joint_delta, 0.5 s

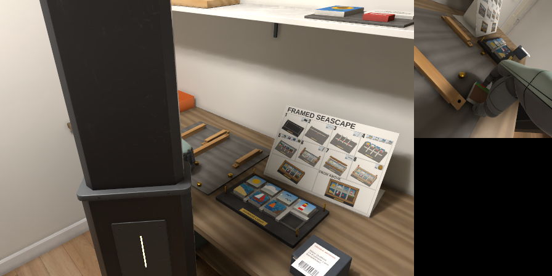R joints -3 -3 88 -30 -107 124, 377 -93 32, 0 0 -100, -56 -83 0, 33, tips 19 20 149, 19 92 150, 8 52 90, -13 48 80. Torso joints 826. Base. Camera -776 -137 782, 88 -5 -47, -7 -100 -3

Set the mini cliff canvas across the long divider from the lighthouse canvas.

R500498511499492495484t501511498i502490498m500500494r500500495 B500500500
